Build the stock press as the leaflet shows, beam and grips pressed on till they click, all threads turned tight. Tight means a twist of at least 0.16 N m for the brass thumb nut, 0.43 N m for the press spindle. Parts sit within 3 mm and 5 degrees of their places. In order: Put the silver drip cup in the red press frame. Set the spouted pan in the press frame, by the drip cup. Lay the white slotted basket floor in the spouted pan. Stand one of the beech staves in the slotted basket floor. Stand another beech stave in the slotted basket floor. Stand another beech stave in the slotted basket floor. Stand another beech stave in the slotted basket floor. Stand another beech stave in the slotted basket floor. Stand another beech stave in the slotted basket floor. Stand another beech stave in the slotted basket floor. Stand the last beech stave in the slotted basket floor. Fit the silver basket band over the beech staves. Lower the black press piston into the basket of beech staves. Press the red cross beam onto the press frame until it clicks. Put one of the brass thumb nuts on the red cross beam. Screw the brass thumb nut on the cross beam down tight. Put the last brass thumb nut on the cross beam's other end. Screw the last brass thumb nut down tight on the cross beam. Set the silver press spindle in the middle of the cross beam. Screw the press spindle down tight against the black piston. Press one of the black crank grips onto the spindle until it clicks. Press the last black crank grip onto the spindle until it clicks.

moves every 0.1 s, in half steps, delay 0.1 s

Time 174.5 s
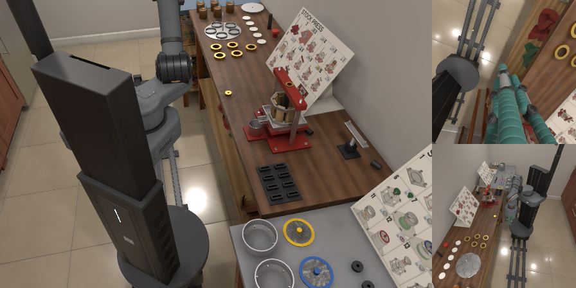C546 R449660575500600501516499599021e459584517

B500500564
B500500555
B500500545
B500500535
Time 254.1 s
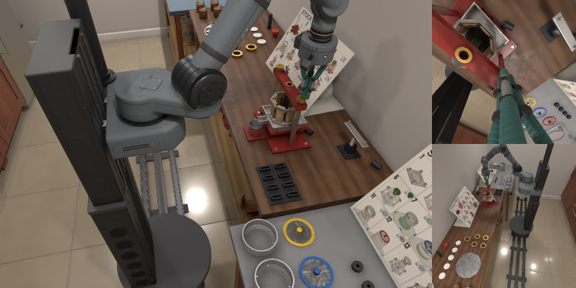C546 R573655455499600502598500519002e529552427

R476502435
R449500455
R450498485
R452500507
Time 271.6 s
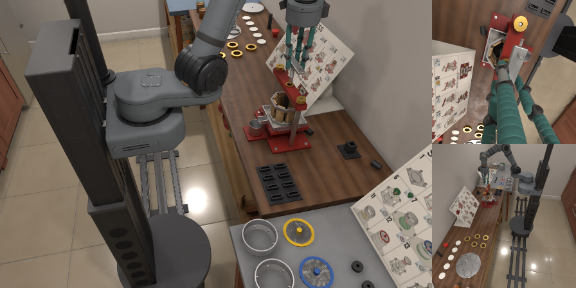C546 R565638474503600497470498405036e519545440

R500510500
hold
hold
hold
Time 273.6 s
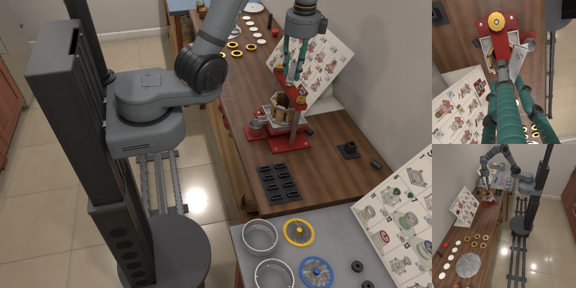C546 R564646473501600496425499434038e522547442

hold
R498498499
R500490500
R500480500500500500481
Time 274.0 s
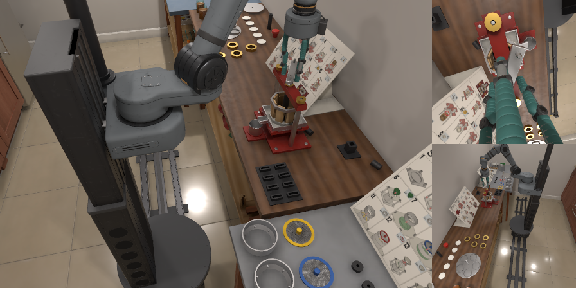C546 R564646473502600496423498436049e522547443

R500470500
R497466503502500501460
R479480519504500501460
R461496535507500504463
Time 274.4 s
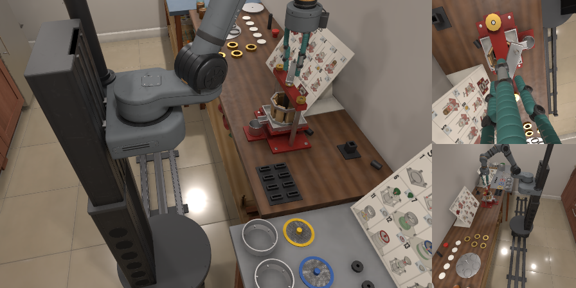C546 R564640473501600496423499436037e520545442

R453506541
R461510538502500501500
R478520523e498506509
R494530508
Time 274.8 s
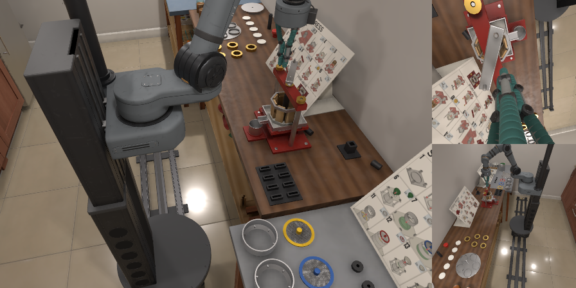C546 R555641481500600499423500436002e516544444

R500528497
R503518500
R512508510
R527504517
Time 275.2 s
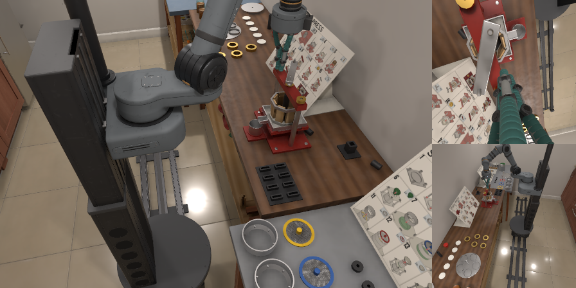C546 R555646482500600500423499436002e518546445

R536502517
R544502510
R556500495
R572500476
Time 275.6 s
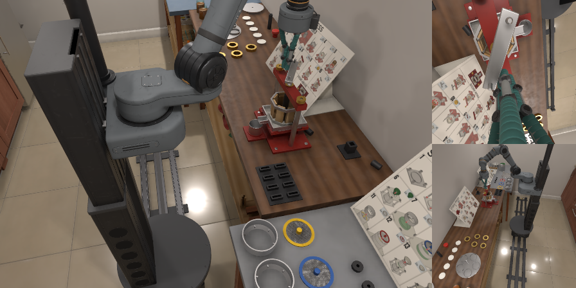C546 R561647485499600499423499436002e522549449

R568500450
R546502429
R513500419
R481498419
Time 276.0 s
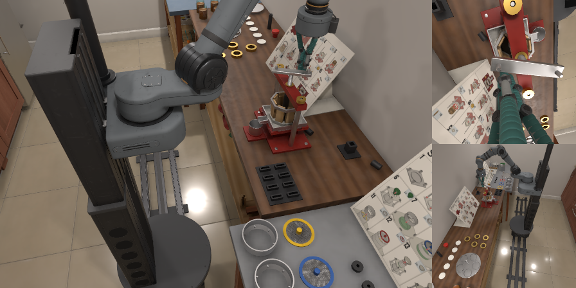C546 R574647476499600500423499436002e529552444

R450500435
R429502457
R419500487
R421500520
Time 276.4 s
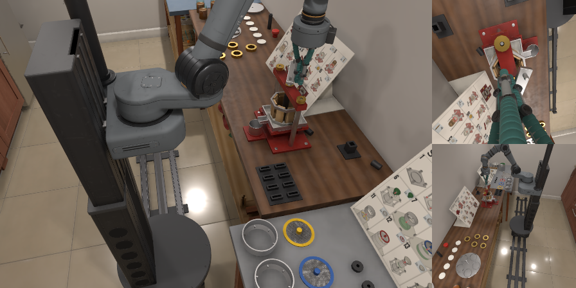C546 R566647463501600500423501436002e522545434

R435500550
R457500571
R489502582
R519502583
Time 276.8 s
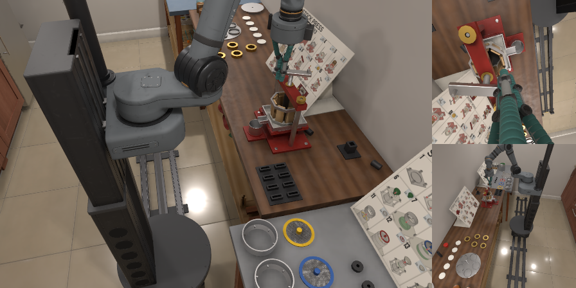C546 R552647470500600499423500436002e515542438

R550502568
R571502543
R580500510
R579500480
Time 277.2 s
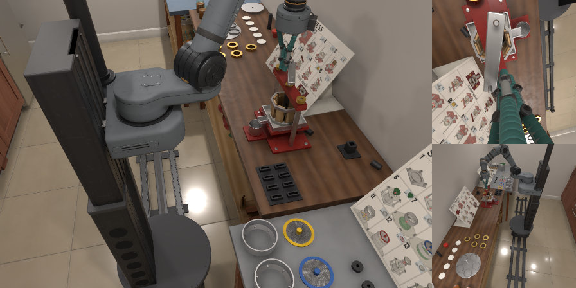C546 R560647484499600499423498436002e522549449

R568500450503498497500
R546502429
R511500418
R481500419
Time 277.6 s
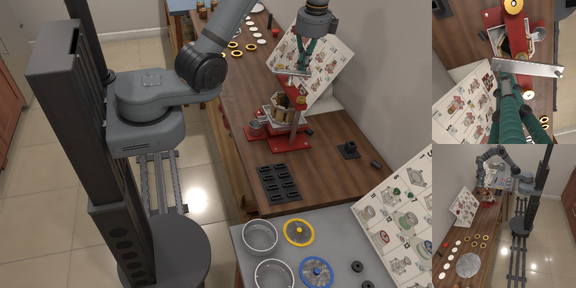C546 R574648477500600500424500436002e529552445

R452500436
R428500455
R418500489
R419500519
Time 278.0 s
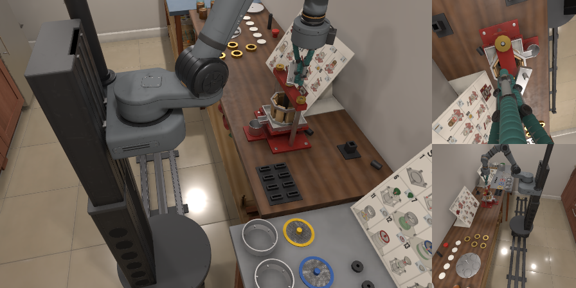C546 R566648463501600501424501436002e522545434

R436502548
R458502569
R489502582
R520500582
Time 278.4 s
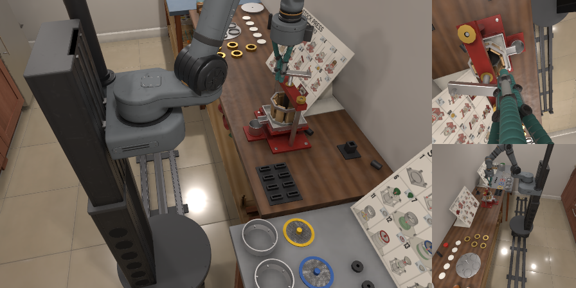C546 R552648470500600500423500436002e515542438

R550502568
R571502543
R580500510
R579500480
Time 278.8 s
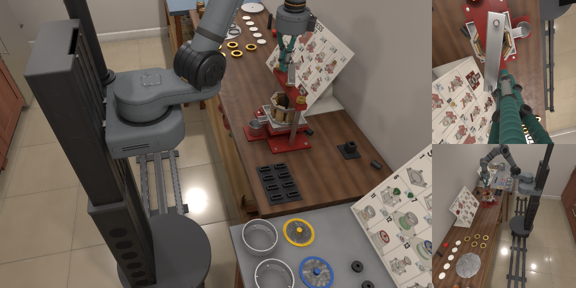C546 R560648484499600499424499436002e522548449

R565500450
R545502428
R514502418
R483500418e483476439
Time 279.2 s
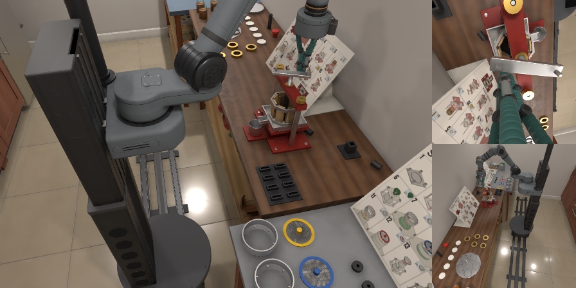C546 R573648477499600500424500436002e529552446

R451498433
R435500453
R451500477
R480500493
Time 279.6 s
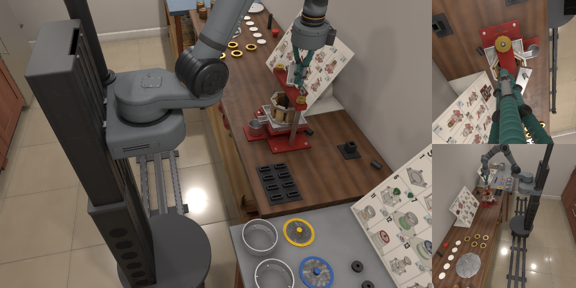C546 R566648462501600501424501436002e522545434

hold
hold
hold
hold
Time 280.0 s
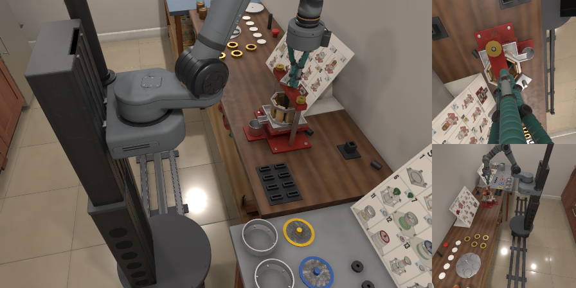C546 R563648462500600500424500436002e521545434

R499500502
hold
hold
R466500513
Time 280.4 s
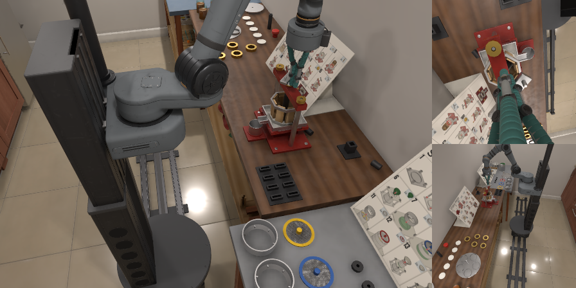C546 R563648462500600500424500436002e521545434

R437500528
R434500552
R454500568499498502500
R489502579
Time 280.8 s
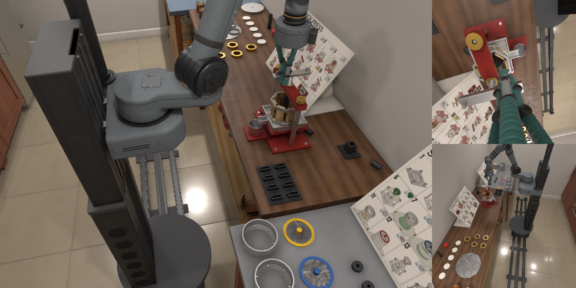C546 R554648467501600500423501436002e515542436

R522502580
R549502567
R569500542
R580500510
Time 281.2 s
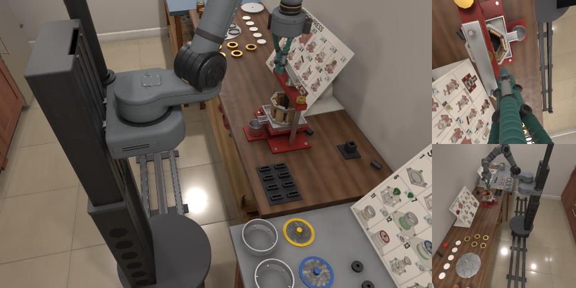C546 R556649483499600499424498435002e519547448

R581502481
R568502450
R545500428
R511500415
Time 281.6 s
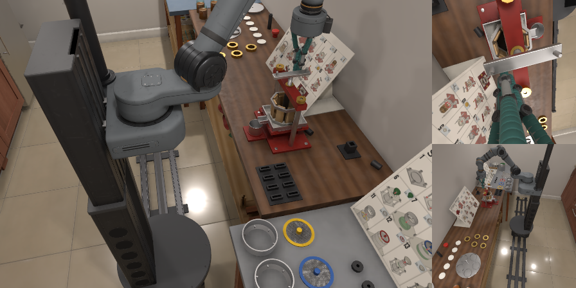C546 R571649481499600499424499435002e528552448

R480500418
R450500435
R429500457
R418500489
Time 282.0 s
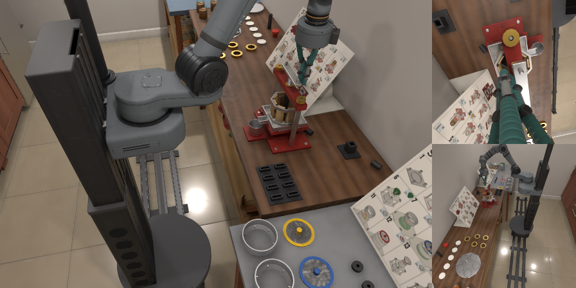C546 R570649465501600500424501435002e525547437

R421500520
R435502550
R455502567
R477502562
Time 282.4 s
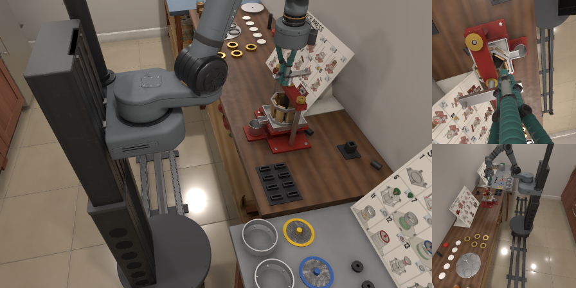C546 R554649467501600500424500435002e516542437

R494500542
R502500523
R504498508
R501490493
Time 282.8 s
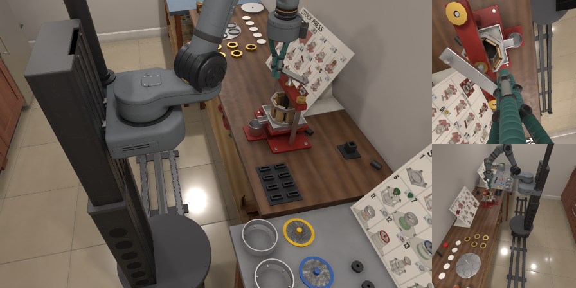C546 R551649476500600499424499435002e515543443

R500480482501500498540
R498468483500500500540
R502464491500500500540
R520478498500500500540
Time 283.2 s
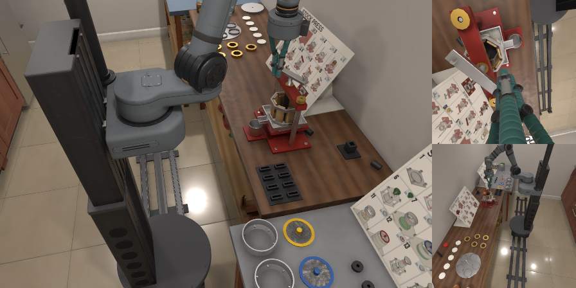C546 R551645474500600500424500435008e513542440

R538494498499500502536
R549502494499500502500
R549502494
R529502496
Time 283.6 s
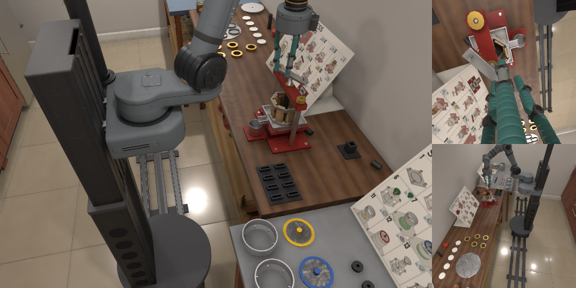C546 R558642473500600500424499435042e516543440

R508500499
hold
hold
R500510500
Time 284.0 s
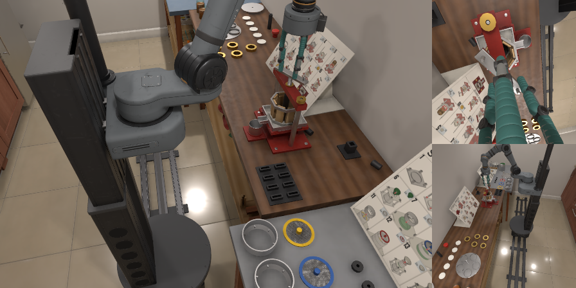C546 R562642472500600500424500435052e519544440

R500518500500502500500
R499522502
R500520500500502500500
R500512500
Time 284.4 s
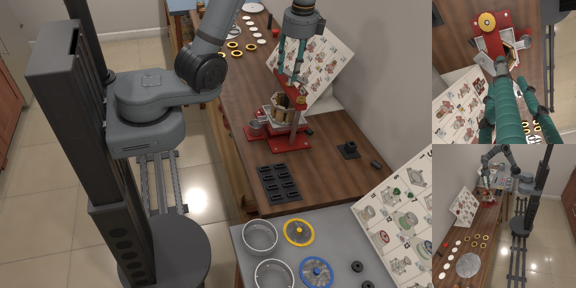C546 R562646472500600500424500436052e520545441

hold
hold
R500500500500500500476
hold
hold
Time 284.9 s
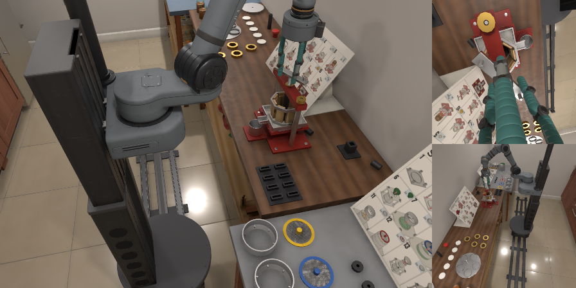C546 R562647472500600500423500436052e520545441

hold
hold
hold
hold
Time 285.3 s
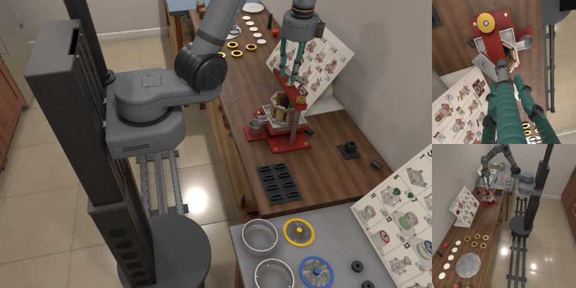C546 R561647472500600500423499436037e521546441

hold
R499500502501502498500
R499500502501514498500
R499500502500528500500
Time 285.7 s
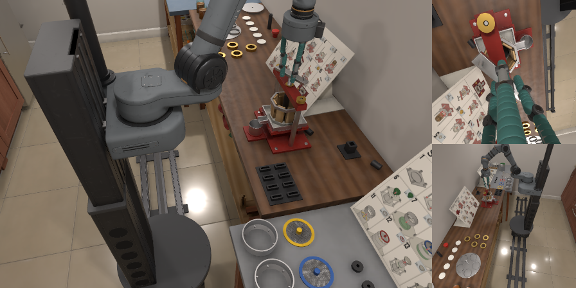C546 R561647472500600500423500436036e520545441

R497500503500536500500
R497500503500536500500e500500497
R499500504500538500500
R499500504500538500500
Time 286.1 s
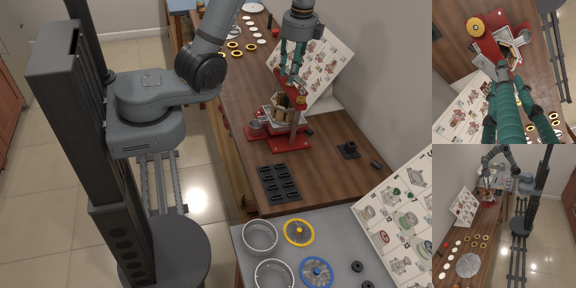C546 R561647473500600500411500455036e520545441

R499500504500538500500
R499500504500538500500
R500500503500526500500
hold
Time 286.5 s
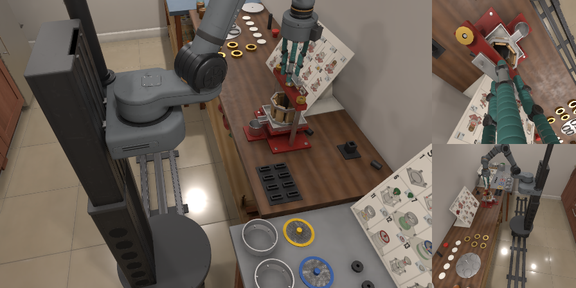C546 R561647473500600500403500478036e520545442

hold
R499500502500504500500
R499500502500500500514
hold
R500498500
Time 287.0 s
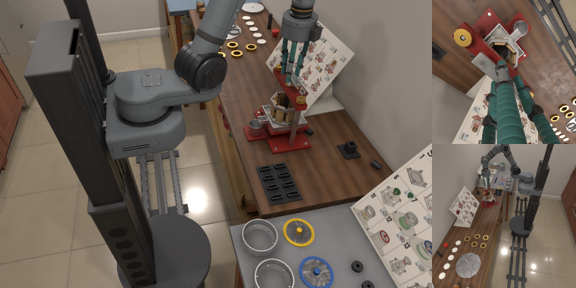C546 R561647473500600500402500479038e520545442

hold
R501498498
R501488498
R503474500
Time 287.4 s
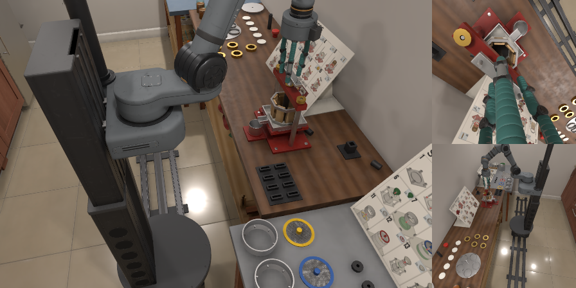C546 R561647473500600500402500480050e520545442

R511456499500496500500
R525446498500490500500
R556458495500482500500
R584482492500472500500
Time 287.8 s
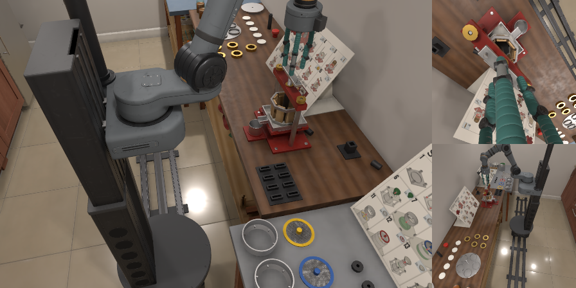C546 R564638473500600500403500477050e519544440

R599514491499468502500
R597540493500468500500
R579570493498474499500
R558592493500480497500
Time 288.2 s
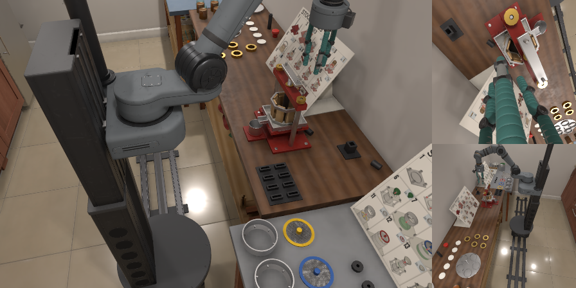C546 R582639472499600500410499457050e533554443

R535604498501488498500
R523608501501492498500
R513612500
R504614501
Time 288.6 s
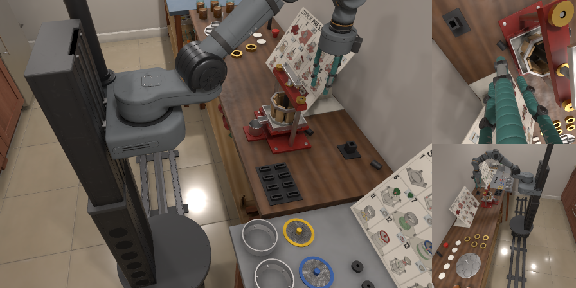C546 R591660471499600499415499447050e544566446

R500614500
R499612502
R499604502
R499594502
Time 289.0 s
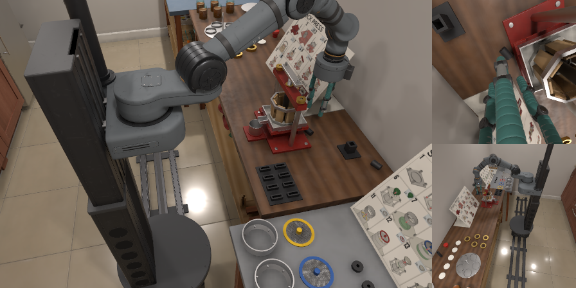C546 R592684471499600499415499447050e550577449

R498568499
R500542500
R500518500
R499506502501500498500
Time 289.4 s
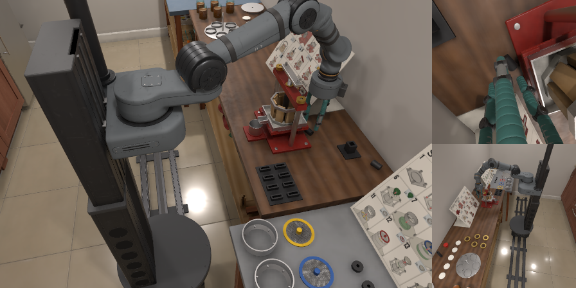C546 R592699471499600499415499447050e553587450

hold
R500500500
hold
R498506499
R498514499500502500500
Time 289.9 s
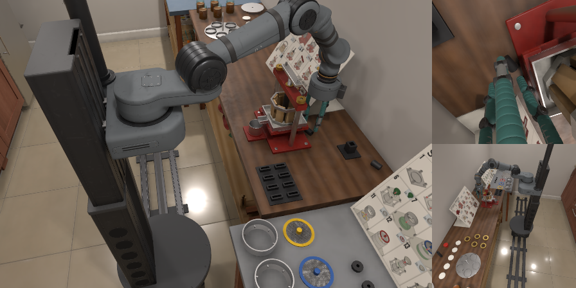C546 R592700471500600500415500447050e553587450

R498526499
R500534500500502500500
R500530500
R500520500
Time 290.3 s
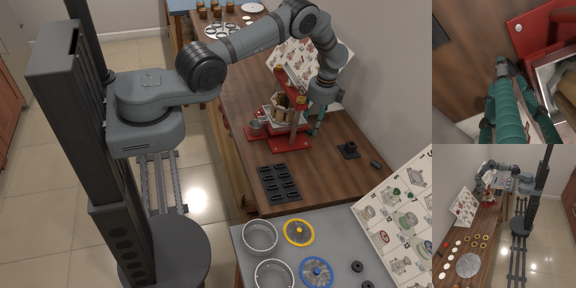C546 R592705471500600500415500448050e554591451

R500508500
R500502500500500500486
hold
hold
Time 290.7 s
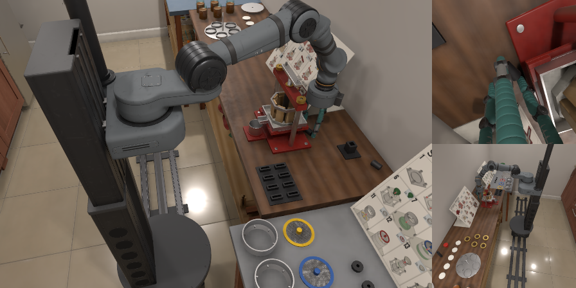C546 R592708471500600500415500448050e554593451

R500498500
hold
hold
hold
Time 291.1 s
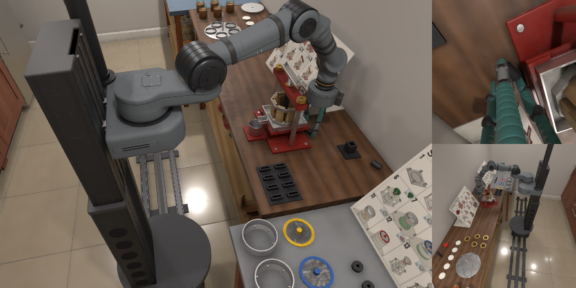C546 R592708471500600500415500448040e554593451

R500500500500500500505
R500498500
R500488500
R501476498500498500500
R504468495500488500500
R506466492500476500500
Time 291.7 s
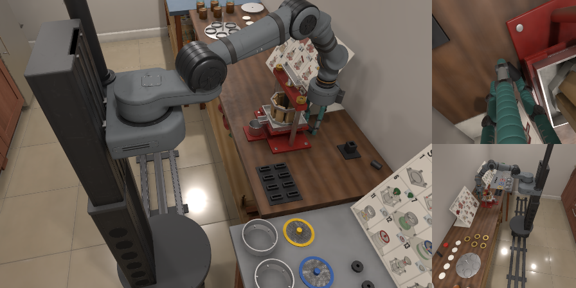C546 R592704470500600500415500447040e554591451

R508472491499468502500
R509480489500466500500
R510488488500464500500
R510490488500464500500
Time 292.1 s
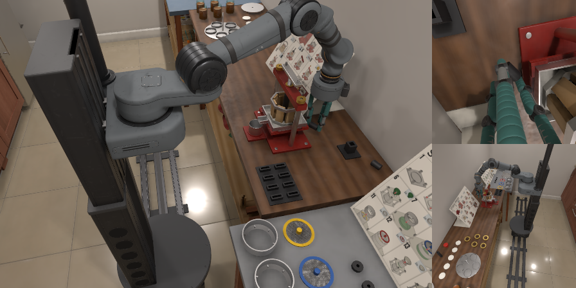C546 R594699468500600500430500428040e554587449

R512492489500464500500
R512496489500464500500
R510500488500464500500
R510508488500464500500
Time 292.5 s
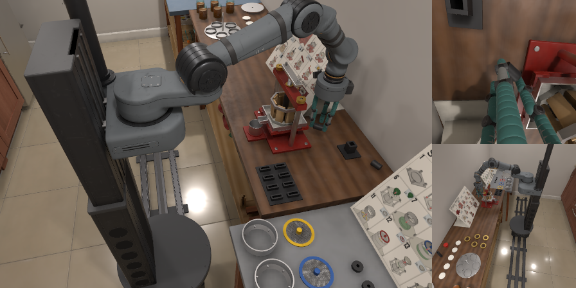C546 R596697466500600500453500412040e554587446

R509522489500466500500
R508536491500470500500
R507538495500482500500
R504530498500492500500
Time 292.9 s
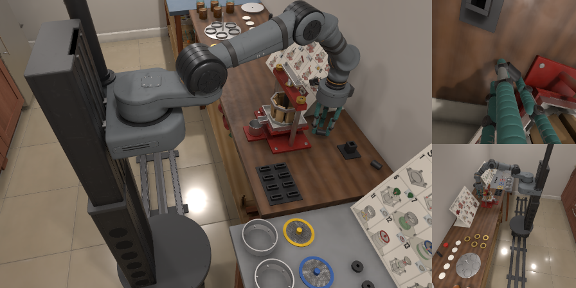C546 R598703464500600500475500403040e556591445

R500516500
hold
hold
R500500500
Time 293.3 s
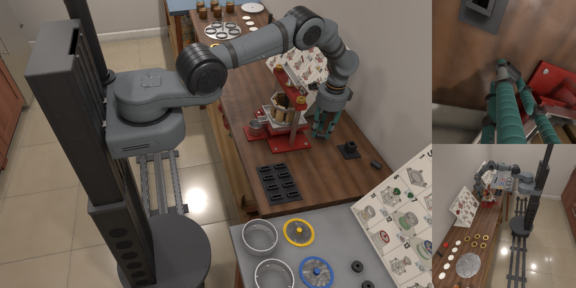C546 R598706464500600500477500403040e557595445

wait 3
R500506500
R500514500
hold
R502502501500500500512
